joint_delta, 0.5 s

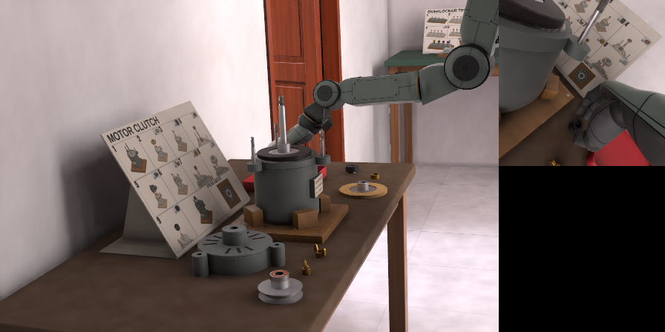R joints -13 7 78 16 -51 -28, 585 183 37, 0 0 -100, 83 56 0, 33, tips 19 30 148, 31 83 150, 8 82 149, -13 49 80. Torso joints 758. Camera -480 1599 539, 62 -75 -24, -78 -63 -7

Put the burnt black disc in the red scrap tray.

R500495686498311566501t500500500i500500501r500500500
